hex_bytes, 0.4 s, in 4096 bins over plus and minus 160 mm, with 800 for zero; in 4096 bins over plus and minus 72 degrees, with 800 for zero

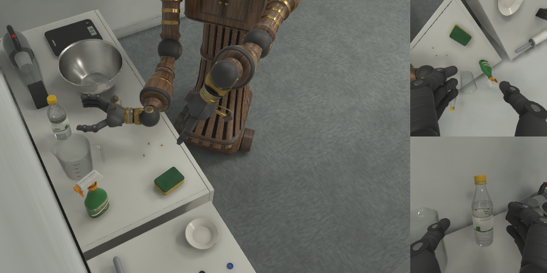R -357 1331 1017, -100 0 0, 0 0 100, 99, tips 0 -60 145, 23 57 146, 0 57 146, -23 57 146. L 2 1120 809, -44 88 -17, -19 -28 -94, 72, tips 0 46 145, 23 -44 147, 0 -44 147, -23 -44 147. Camera 1473, 5 82 58, 100 -6 0

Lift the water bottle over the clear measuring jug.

5C8869B197A880680072F8008348018007438008007438008007438008008008008008008006CB800800800800800800800800800800800800
